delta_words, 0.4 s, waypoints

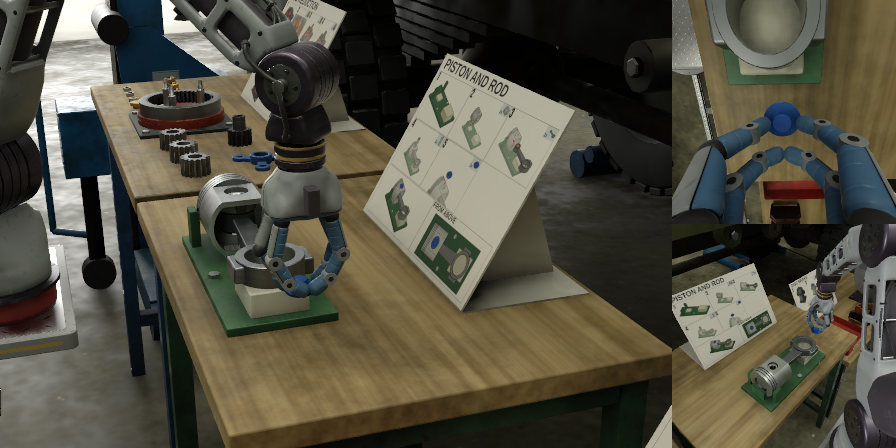R -46 483 1088, 0 100 0, 95 0 31, 27, tips 18 -21 147, 18 21 147, -18 7 142, -18 -7 142. Camera 572, -1 35 94, 100 2 0

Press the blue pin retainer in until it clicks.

R left 27 up 54 away 73 tipaway 0 close 15t500514495i500479492m500493498r500507498
